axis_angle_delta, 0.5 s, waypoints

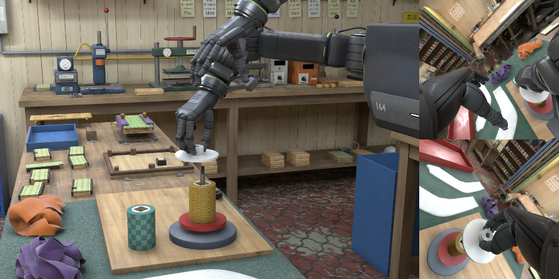R 544 -94 203, 1 0 -100, 91 41 1, 20, tips 13 22 104, 20 54 106, 5 55 105, -9 35 47, -18 35 43. L 522 -14 351, 0 0 -100, -100 0 0, 81, tips 13 10 103, 18 -89 104, 3 -90 105, -11 -90 102, -24 -88 86. Base. Camera 852 909 459, -31 -92 -22, -95 32 0

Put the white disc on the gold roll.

right position: -0.9 0.9 -0.8; rotation: 0.34 0.88 0.34 0.4; gripper: 0.5; thumb: 0.2 1.7 -0.5; index: -0.2 -0.9 -0.3; middle: -0.1 -0.8 -0.3; ring: 0.0 -0.1 0.1; little: 0.0 0.0 0.0
left position: 0.0 0.0 0.0
base: 0.0 0.0 0.0
